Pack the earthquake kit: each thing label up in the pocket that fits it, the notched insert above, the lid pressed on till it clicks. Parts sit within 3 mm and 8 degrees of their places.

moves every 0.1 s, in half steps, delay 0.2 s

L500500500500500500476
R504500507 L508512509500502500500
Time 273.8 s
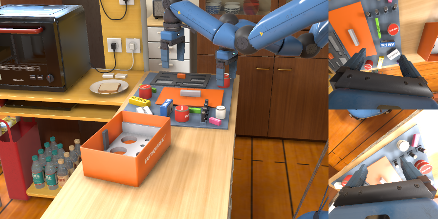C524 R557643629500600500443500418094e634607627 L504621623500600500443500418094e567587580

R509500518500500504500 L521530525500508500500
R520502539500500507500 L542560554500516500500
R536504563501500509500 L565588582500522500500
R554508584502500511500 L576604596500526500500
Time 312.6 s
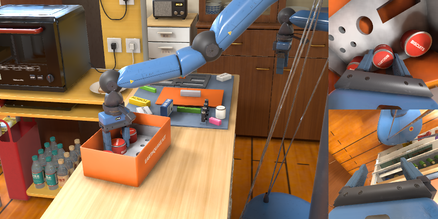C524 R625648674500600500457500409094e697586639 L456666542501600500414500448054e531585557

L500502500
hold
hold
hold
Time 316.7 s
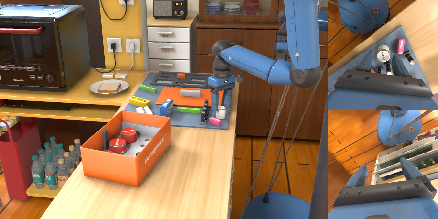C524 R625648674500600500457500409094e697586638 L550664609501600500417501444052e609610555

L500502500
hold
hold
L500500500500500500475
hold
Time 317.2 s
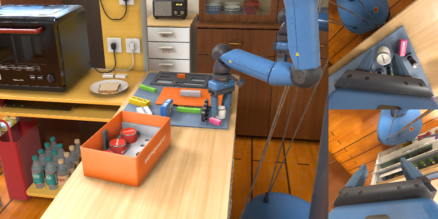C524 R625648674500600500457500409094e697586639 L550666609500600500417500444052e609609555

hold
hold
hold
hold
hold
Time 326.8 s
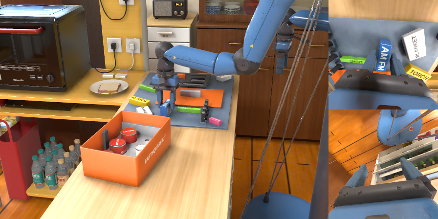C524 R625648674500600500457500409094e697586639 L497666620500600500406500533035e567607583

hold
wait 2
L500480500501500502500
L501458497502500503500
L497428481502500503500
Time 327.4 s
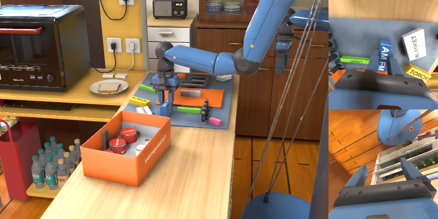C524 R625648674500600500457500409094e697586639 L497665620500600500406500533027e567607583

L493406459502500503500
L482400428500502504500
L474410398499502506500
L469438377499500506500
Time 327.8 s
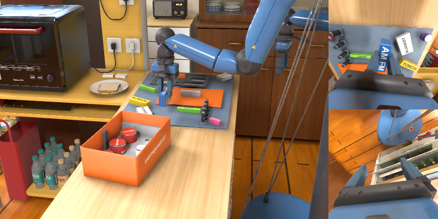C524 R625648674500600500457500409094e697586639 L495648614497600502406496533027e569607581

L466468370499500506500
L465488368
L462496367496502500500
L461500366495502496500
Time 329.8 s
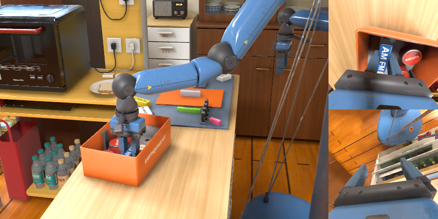C524 R625648674500600500457500409094e697586638 L468660517500600500407500536027e542592547

hold
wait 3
L500500500497502499500
L499502503
L499504503497502499500
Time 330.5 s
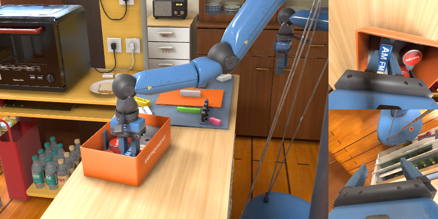C524 R625648674500600500457500409094e697586639 L469661517500600500407500536027e542592547

L501508502
L503510501
L502510499
L500510500
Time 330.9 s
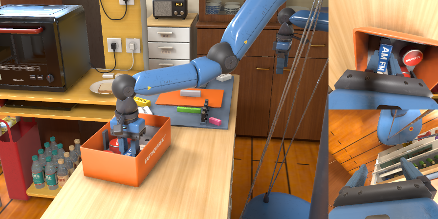C524 R625648674500600500457500409094e697586639 L468661517500600498407501537027e542593548

L500510500
L500510500
L500508500
L500508500
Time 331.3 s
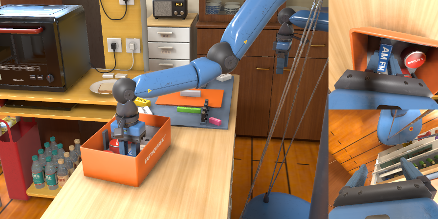C524 R625648674500600500457500409094e697586638 L469664517500600498407501537027e542592548

L501508502
hold
hold
hold
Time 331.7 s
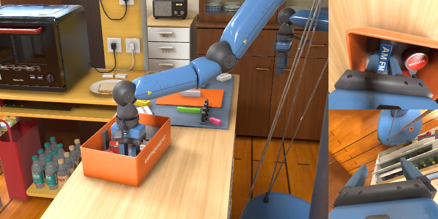C524 R625648674500600500457500409094e697586639 L469666517500600498407501537027e541592547

L500504500500500500510
L500502500500500500509
hold
hold
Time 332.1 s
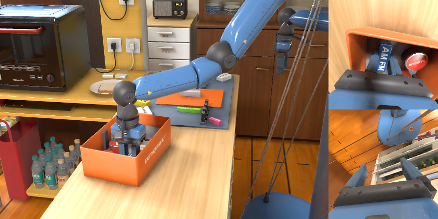C524 R625648674500600500457500409094e697586639 L469666517500600499407500537027e541592547

hold
hold
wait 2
L500482500
L500460500
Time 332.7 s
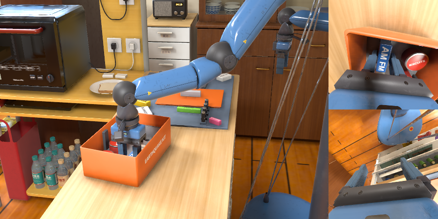C524 R625648674500600500457500409094e697586639 L469666517500600499407500537036e541592547

L500430500
L502410503
L511416514500494500500
L522440531500488500500
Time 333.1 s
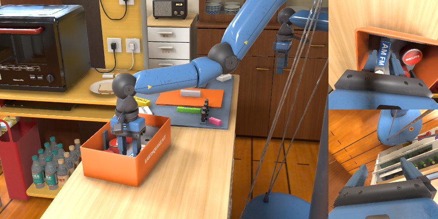C524 R625648674500600500457501409094e697586639 L468658517500600499407500537036e543593548

L541470557502478499500
L559490584502466499500
L573500603500460500500
L581500612501456502500
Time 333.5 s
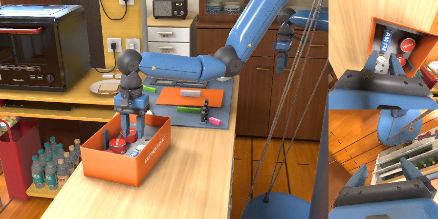C524 R625648674500600500457501409094e697586639 L473644524499600499404500529036e548598552

L584500615502454503500
L584500615502456503500
L584500615504456502500
L582502616504454502500
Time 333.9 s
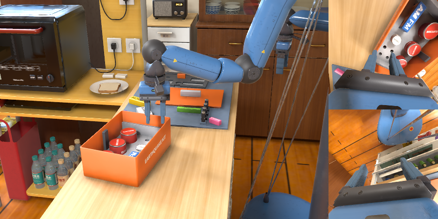C524 R625648674500600500457501409094e697586639 L490644547497600498400497497036e567608563

L581506614504454500500
L582510613506454498500
L584522615505454497500
L581534614504456495500
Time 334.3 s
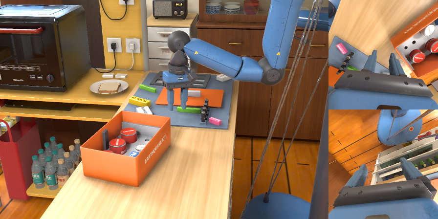C524 R625648674500600500457501409094e697586639 L508644572496600499407496464036e586611569

L575542606504458495500
L568542594502462496500
L552534569502472496500
L531522544502484496500
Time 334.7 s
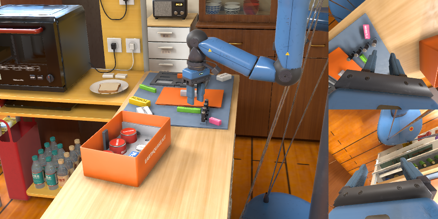C524 R625648674500600500457500409094e697586639 L526650596498600499424498435036e598612567

L514512522
L504504507502498499500
hold
L500500500
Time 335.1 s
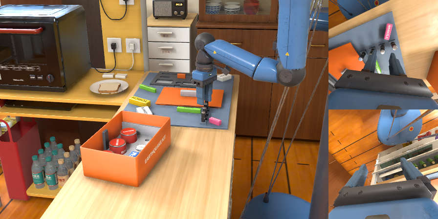C524 R625648674500600500457500409094e697586639 L533655607500600499434499425036e600612565

hold
hold
L501512502500498500492
L501526502
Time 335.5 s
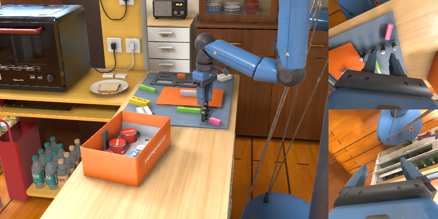C524 R625648674500600500457500409094e697586638 L534656607500600500434500425036e600612565

L502538499
L502542499
L500534500
L500522500
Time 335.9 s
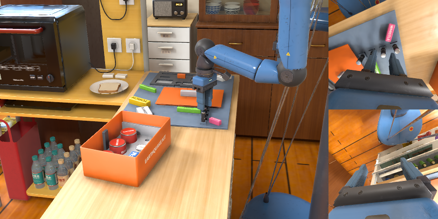C524 R625648674500600500457500409094e697586639 L534662607500600500435500424030e601611564

L500510500
hold
hold
L500500500502500499478
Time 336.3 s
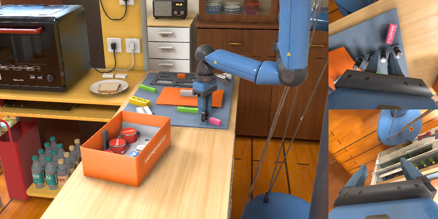C524 R625648674500600500457500409094e697586639 L534666607500600500435500424028e601611564

hold
hold
hold
hold
hold
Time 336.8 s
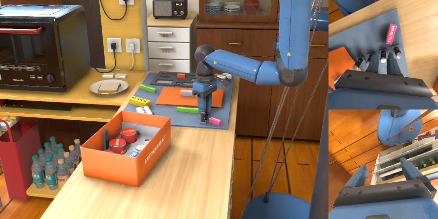C524 R625648674500600500457500409094e697586639 L534666607501600501435501424025e601611564

hold
hold
L500478500502500503500
L502454499504500507500
L500426496503500508500
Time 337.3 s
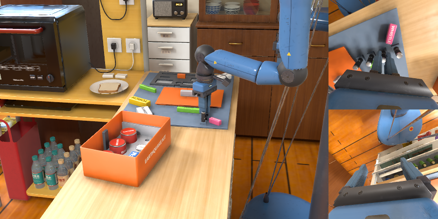C524 R625648674500600500457500409094e697586639 L534666607500600501435501424013e601611564

L494404487503500508500
L476396466504498509500
L455406441503498512500
L436438415499496510500
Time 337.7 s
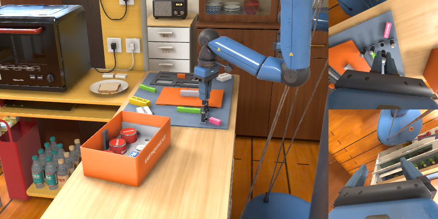C524 R625648674500600500457500409094e697586639 L533648605494600504435499424013e603611563

L420470397497496507500
L412490390493496504500
L409498388492494503500
L409500388493494500500
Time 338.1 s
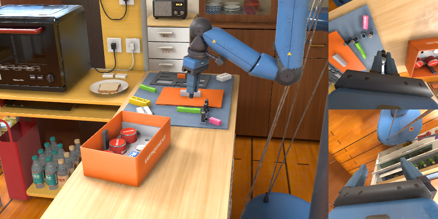C524 R625648674500600500457500409094e697586638 L518636586487599505436495423013e598612568

L410500389494494499500
L412502393495496496500
L418508398495496492500
L436528420498496489500
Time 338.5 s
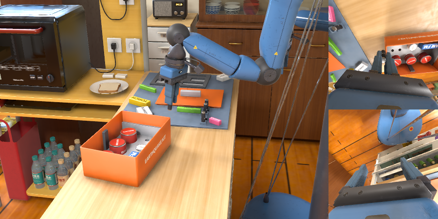C524 R625648674500600500457500409094e697586638 L498636562488599501440493421013e581611568

L455554445499498491500
L477582472500500493500
L492596491500500493500
L498580501501500494500
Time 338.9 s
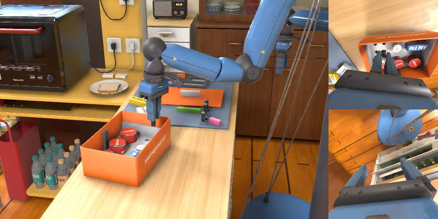C524 R625648674500600500457500409094e697586638 L486645547496600500441497420013e565607563

L498554501500500496500
L499528498
L500510500
hold
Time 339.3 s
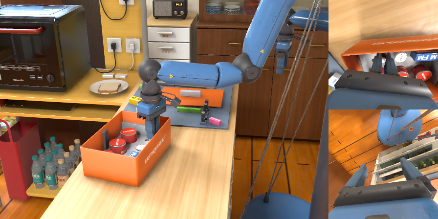C524 R625648674500600500457500409094e697586638 L485660547500600500440500420013e563606563

hold
L500500500
hold
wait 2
L502502499502500499500
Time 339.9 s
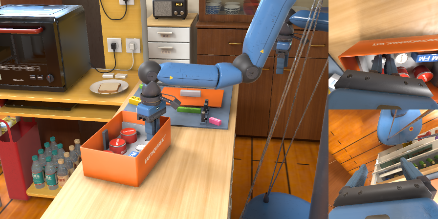C524 R625648674500600500457500409094e697586639 L485661547500600500440500420013e563606563

L502504499
L500506500
L500508500
L500510500
L500512500
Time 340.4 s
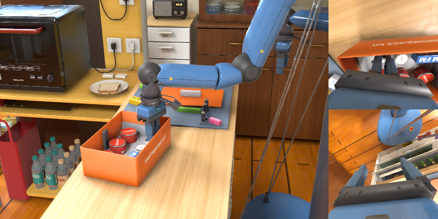C524 R625648674500600500457500409094e697586639 L485662547501600500440501420013e563606563

L500512500
L500510500
L500510500
L501510502
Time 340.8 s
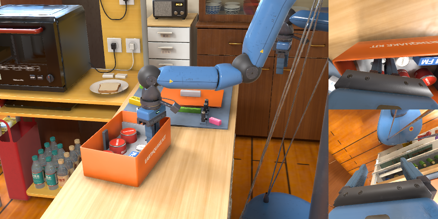C524 R625648674500600500457500409094e697586638 L485665547501600500440501420013e563606563

L503510501
L502508499
hold
L500506500500498500500
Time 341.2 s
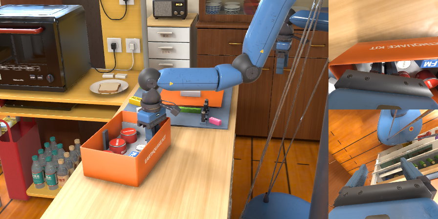C524 R625648674500600500457500409094e697586638 L485667547500600500440501420013e563606563

hold
hold
L500504500500500500512
hold
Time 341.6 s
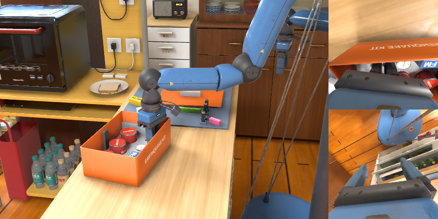C524 R625648674500600500457500409094e697586639 L485667547500600500441500419013e563606563

hold
L499502498
hold
hold
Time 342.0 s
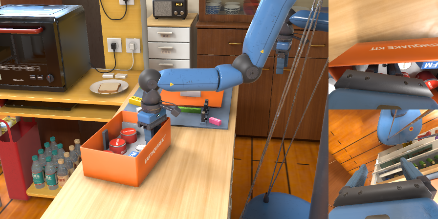C524 R625648674500600500457500409094e697586639 L485667547500600500441500419025e564606563

hold
hold
L500482500500500500503
L500460500
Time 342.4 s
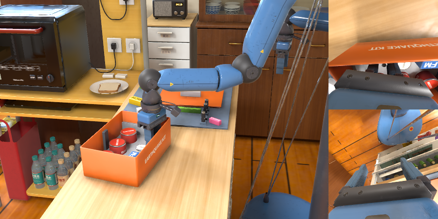C524 R625648674500600500457500409094e697586639 L485667547500600500441500419025e563606563

L500432500
L501412502
L502414503
L505434508
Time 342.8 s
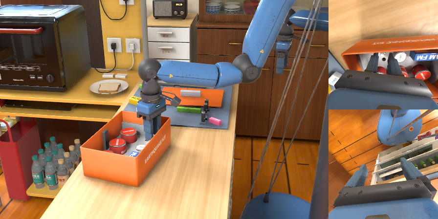C524 R625648674500600500457500409094e697586639 L485659547500600500441500419028e563606563

L520464528500502500500
L538488552501502502500
L559498581501502502500
L572498601499504503500
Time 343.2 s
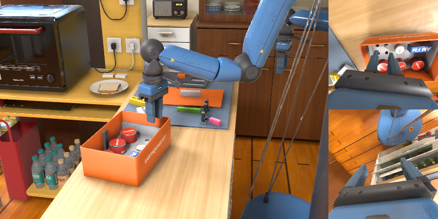C524 R625648674500600500457500409094e697586639 L487644549499600500441500420028e564606563

L580498610499504503500
L582500613502504503500
L580504613503504501500
L580510613503504498500
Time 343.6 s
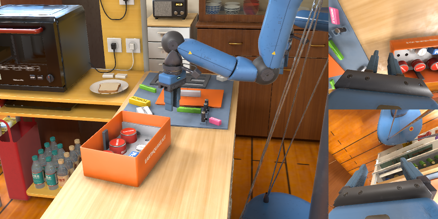C524 R625648674500600500457501409094e697586639 L502644570497600500439498421028e580611569

L580522613502504496500
L580534613501504494500
L575540606
L565540594501504497500
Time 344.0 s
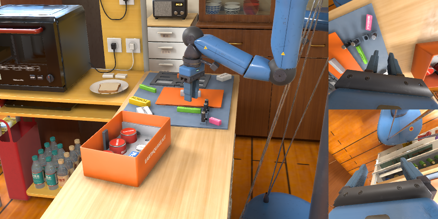C524 R625648674500600501457501409094e697586639 L522647598497600500436499423028e593612569

L548532567
L529522541501502497500
L513510520
hold
